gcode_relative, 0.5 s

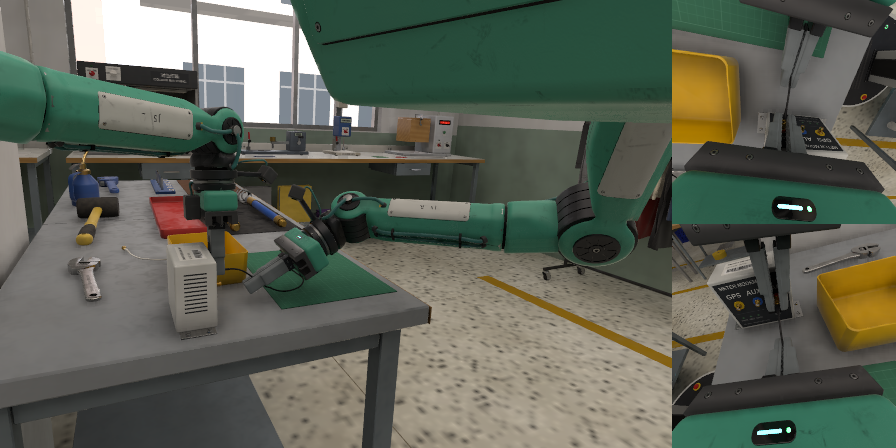R 545 -48 26, 16 85 -49, 98 -20 -2, 1. L 558 7 63, -10 3 -99, -98 19 10, 7. Base. Camera -74 249 296, 78 -58 -23, -59 -81 5

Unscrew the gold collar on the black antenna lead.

T1 G91 G1 X0.2 Y0.4 Z-0.1 A0.0 B0.0 C0.0 S0.0
T2 G91 G1 X-3.7 Y0.7 Z0.4 A-7.0 B-31.6 C1.4 S18.4
